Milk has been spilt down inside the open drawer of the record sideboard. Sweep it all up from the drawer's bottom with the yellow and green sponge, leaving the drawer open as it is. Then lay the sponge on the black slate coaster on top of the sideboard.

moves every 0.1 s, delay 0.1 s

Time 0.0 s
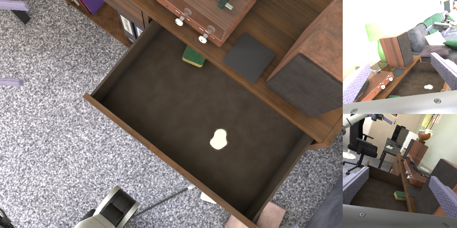C582 R573687233428507569565472571128e578716135 L432665302600507496496511401128e367713251

hold
L503504500500499501500
L509509501499498502496
L517517502498496503500
L524525503498494505493
L529532503497492506500
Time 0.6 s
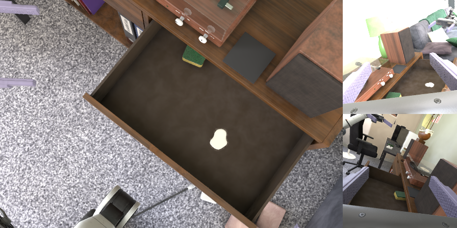C582 R573687233428507569565472571128e578716135 L439672303599512502501509400121e367716248

L532536504497491507497
L534538504497491508500
L534538504496491508497
L534537504496491507500
L534538504497491507497
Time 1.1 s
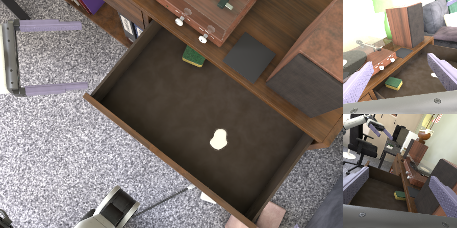C582 R573687233428507569565472571128e578716135 L456690305596525516515504401115e368721242

L534538504497491508500
L533538504496491508497
L533538504496491508500
L533538504497490507497
L533538504497490507500e514506513
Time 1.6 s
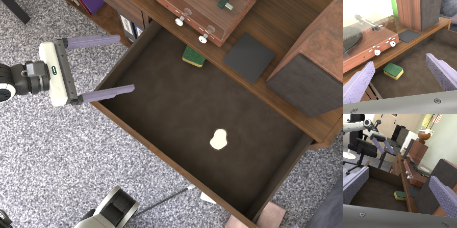C582 R573687233428507569565472571128e578716135 L475711307587539529531500405106e367720242

L532539506496490508500e538528509
L531539508496490508500e563547497
L532538509496490507497e574548488
L531539510496489507500e570537485
L530539512496489507500e564525484
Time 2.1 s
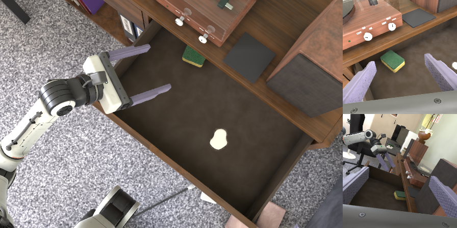C582 R573687233428507569565472571128e578716135 L494734312573554542551499414103e399740241

L528539514496489507500e559516484
L527539515496488506500e556510483
L525537516496488506500e551506484
L521533516497490505500e546501487
L516526513498492504500e538499487
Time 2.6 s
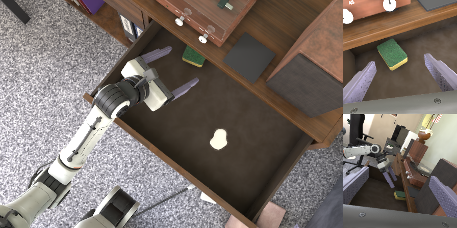C582 R573687233428507569565472571128e578716135 L508753319558564550566499425103e423745235

L510518509498494503500e530498488
L505510505e519498492
L501504503500498501500
hold
hold
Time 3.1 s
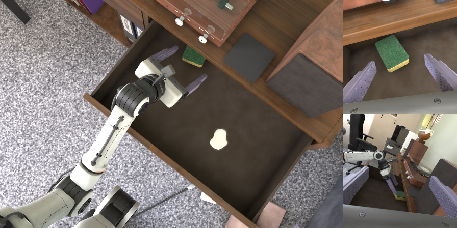C582 R573687233428507569565472571128e578716135 L512760322552567553571500430103e438744230

hold
hold
hold
L499501500
hold
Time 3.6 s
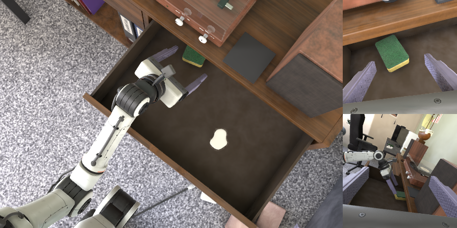C582 R573687233428507569565472571128e578716135 L512760322552567553571500430103e437744230

hold
L500501501
L502504505499498501500e511497498
L505509510498495502500e525493496
L508514516496491503500e536488497
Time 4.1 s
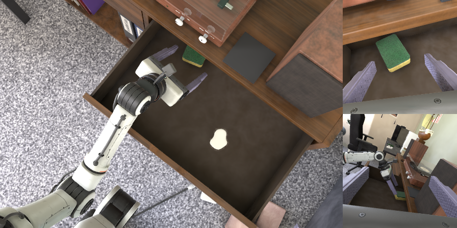C582 R573687233428507569565472571128e578716135 L513762325549569554574500432103e442742229

L510519520495489504500e538485503
L511519520495490504500e534483507
L509516518496492504500e530482508
L508511514497494503500e523484506
L506509509e515489505
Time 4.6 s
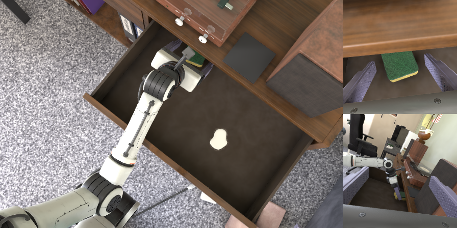C582 R573687233428507569565472571128e578716135 L518770334536576554583500444103e457735232

L503505505
hold
L500499501
L500499501500499500460
L500500500500500500460
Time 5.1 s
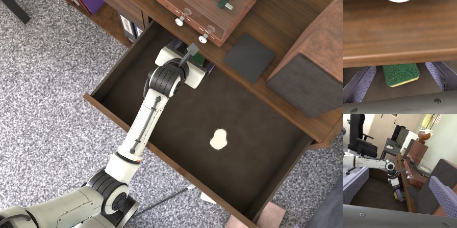C582 R573687233428507569565472571128e578716135 L519772336535576554584500446103e461732233

L500500499500500500460
L499500500
L500500500500500500460
L500500500500500500477
hold
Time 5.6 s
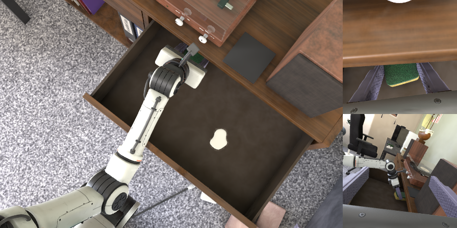C582 R573687233428507569565472571128e578716135 L519772336535576554584500446064e461732233

hold
hold
hold
L500500500
L498496498500501500500
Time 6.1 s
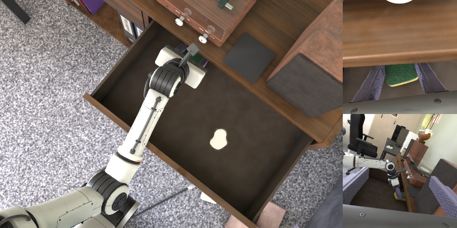C582 R573687233428507569565472571128e578716135 L519772336535576554584500446058e461732233

L496492495500503500500
L494489490500506500500
L492489487500508500500
L493491488500507500500
L495494491500505500500
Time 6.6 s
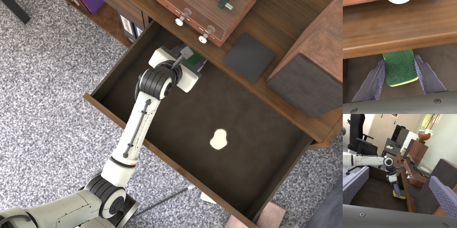C582 R573687233428507569565472571128e578716135 L516767331540576551578500438058e459735230

L497497496
hold
L500500500
hold
hold
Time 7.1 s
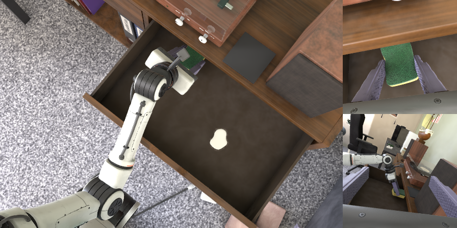C582 R573687233428507569565472571128e578716135 L515766330541576550577500436058e458735230

L500500500
L501500496500503500500
L504500488501509501500
L506499482501514501500
L508499479502517500500
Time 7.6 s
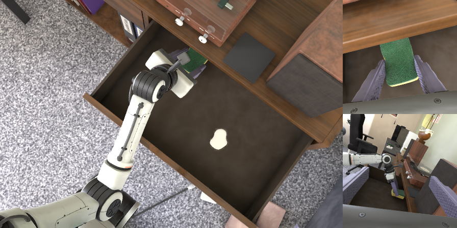C582 R573687233428507569565472571128e578716135 L516766326545576547571501429058e457736229

L509499477502518500500
L508499476502518500500e487507500
L508499476502519500500
L508499476502519500500
L507498476502518500500
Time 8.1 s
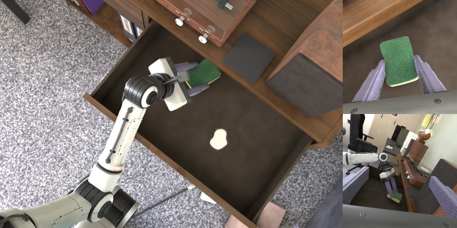C582 R573687233428507569565472571128e578716135 L521765313558575532543505410058e451740228

L507499475501518500500
L507499476501518501500
L507499476502519501500
L507498476502519500500
L507499476502518500500
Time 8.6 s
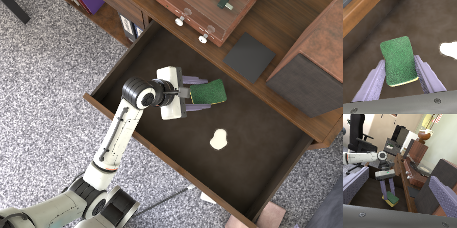C582 R573687233428507569565472571128e578716135 L525764300565575513509509401058e447741229

L507499476502518500500
L506499475502518500500
L505499476502518500500
L506499476501518500500
L506499476501519501500
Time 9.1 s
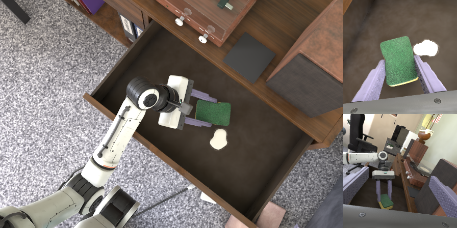C582 R573687233428507569565472571128e578716135 L528764286566575493475513404058e445741232

L505499475502519501500
L504499476502518500500
L504499476502518500500
L505499478502517500500
L504499480501515500500
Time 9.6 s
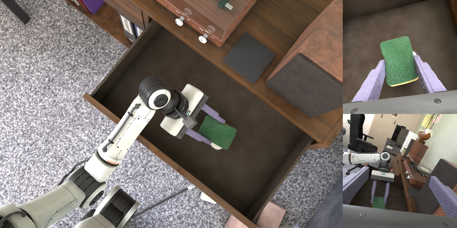C582 R573687233428507569565472571128e578716135 L531763273560576474443517419058e446739236

L502508486501511500500e499499505
L501523494e494502500
L500527500496501503500e498500503
L499519503490500507500e509491513
L495508507490499508500e511488518
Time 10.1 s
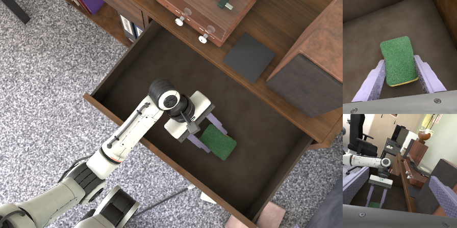C582 R573687233428507569565472571128e578716135 L532772269553577464433512427058e446739238

L489504511493499506500
L483503514497500504500
L482502515
L481501515
L481501514
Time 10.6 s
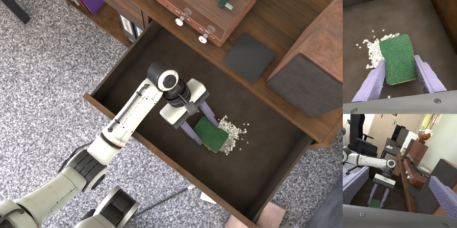C582 R573687233428507569565472571128e578716135 L525773275548576456432500426058e447735246

L486496510
L493486505
L498480502e496498508
L500482501e494497509
L500489500e496498506
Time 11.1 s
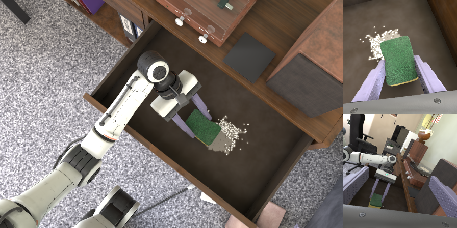C582 R573687233428507569565472571128e578716135 L520767278547577457433500426058e444734249

hold
L500499500
L500499500
hold
L500501500500497500500
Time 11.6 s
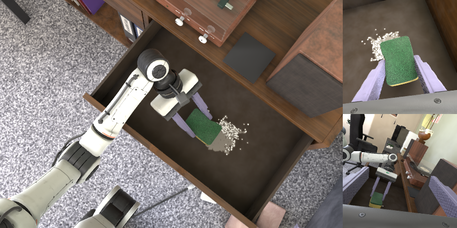C582 R573687233428507569565472571128e578716135 L520764278547577457432500426058e443734251

L500504500500491500500e488507495
L500507500500488500500e482511491
L499509500500486499500e486512485
L500513500499488499500e490511484
L500518500500494500500
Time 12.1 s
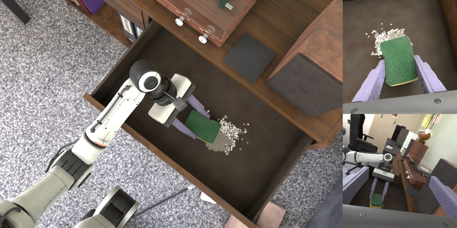C582 R573687233428507569565472571128e578716135 L520768278555577466448500415058e438738247

L505516496500498500500
L513508489
L520503485
L522502482
L523501481
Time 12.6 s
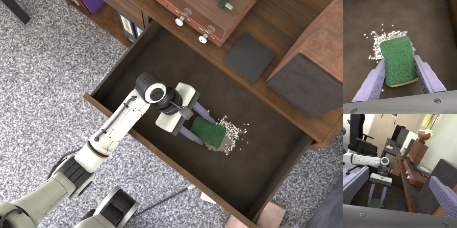C582 R573687233428507569565472571128e578716135 L526773274556576468451500413058e439740242

L523501482
L523502482
L522501482
L522501482
L522502482
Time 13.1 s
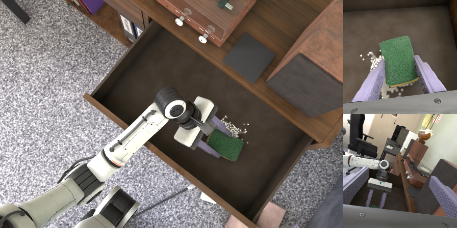C582 R573687233428507569565472571128e578716135 L538773265556576468451500413058e445739238

L517496487
L510487494500499500500
L509484505500495500500
L514489515500489500500
L520496521500485500500
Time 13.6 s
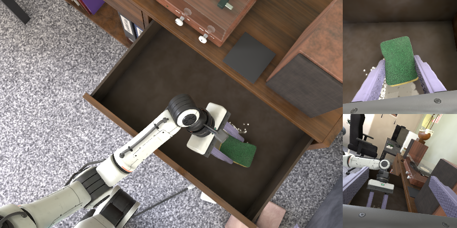C582 R573687233428507569565472571128e578716135 L547768264558577473458500409058e452737236

L521501522500484500500
L517506518500487500500
L509516511500492500500
L498516508
L487509511
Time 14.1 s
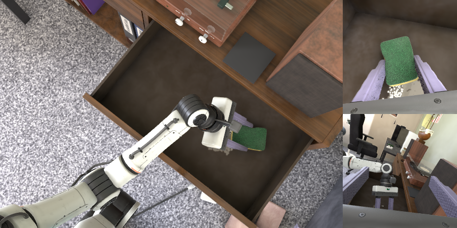C582 R573687233428507569565472571128e578716135 L554772271562577484476499403058e456735235

L480503516
L477502517
L476502518
L476502517
L476502517
